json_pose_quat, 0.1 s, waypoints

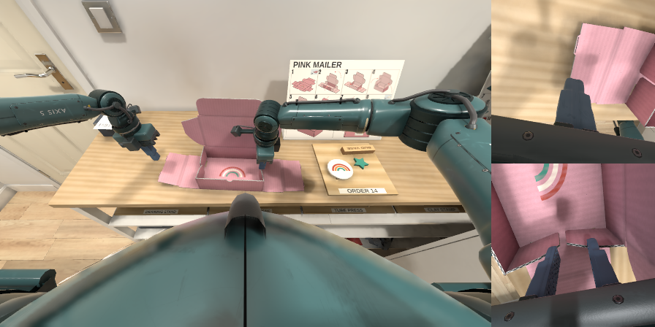R 481 -56 893, 13 0 -99, 99 -1 13, 34. L 490 307 907, -1 -18 -98, -6 -98 18, 0. Base. Head 0 53. Camera 101 0 1374, 61 0 -79, 0 -100 0
{"right": {"position": [0.481, -0.056, 0.893], "rotation": [0.045, 0.709, 0.703, 0.046], "gripper": 0.034}, "left": {"position": [0.490, 0.307, 0.907], "rotation": [0.091, 0.995, -0.033, -0.001], "gripper": 0.000}, "base": [0.000, 0.000, 0.000], "head": [-0.002, 0.921]}

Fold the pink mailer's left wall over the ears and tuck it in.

{"right": {"position": [0.481, -0.059, 0.882], "rotation": [0.039, 0.711, 0.702, 0.035], "gripper": 0.036}, "left": {"position": [0.492, 0.320, 0.847], "rotation": [0.000, 0.999, -0.033, 0.002]}, "base": [0.000, 0.000, -0.001], "head": [-0.003, 0.920]}
